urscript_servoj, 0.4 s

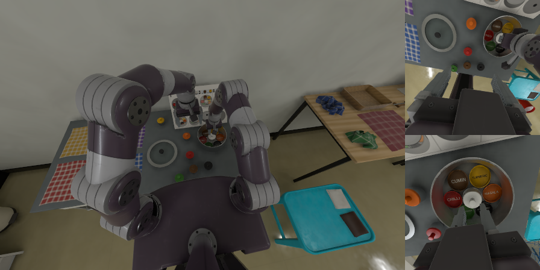R joints -3 53 15 87 0 24 3, 497 -167 904, 2 0 -100, 0 -100 0, 34. L joints -31 18 15 91 0 56 31, 414 -20 1156, 0 0 -100, 0 -100 0, 94. Torso joints 816. Base. Head -10 58. Camera 11 -13 1677, 52 -9 -85, -17 -99 0
servoj([-0.0510, 0.9280, 0.2640, 1.5205, 0.0010, 0.4115, 0.0531]) # right
rq_move(163) # right
servoj([-0.5351, 0.3195, 0.2562, 1.5928, -0.0003, 0.9733, 0.5352]) # left
rq_move(0) # left
set_torso([0.816])
set_base([0.000, 0.000, 0.0000])
set_head([-0.1734, 1.0124])

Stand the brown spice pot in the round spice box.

servoj([-0.0527, 0.8962, 0.2572, 1.5363, 0.0008, 0.4400, 0.0552]) # right
